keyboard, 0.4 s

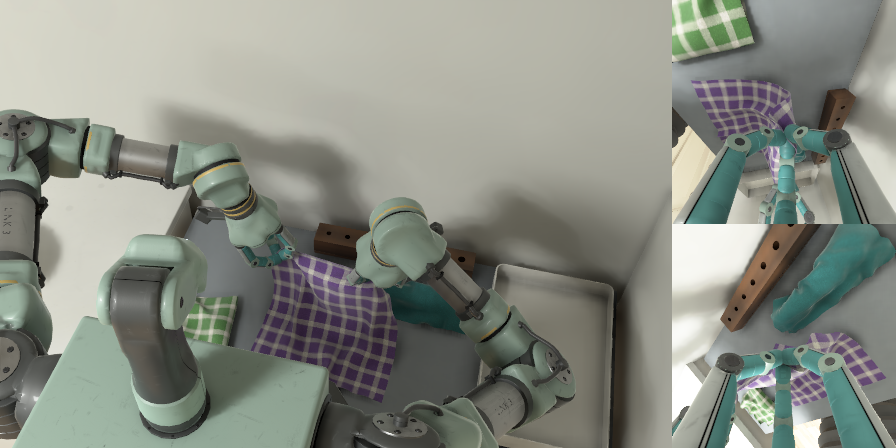R 67 1073 806, -11 92 38, -3 38 -92, 0, tips 0 -8 142, 7 0 142, -8 3 143. L -95 1074 844, 32 94 7, -22 0 98, 0, tips 0 9 144, 1 -4 142, -8 0 143. Camera 1205, 0 76 65, 100 0 0

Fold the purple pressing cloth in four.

R> a3 f16 s4 i2 e2 l1 z15 L> a3 f15 s9 i3 e2 j1 z19
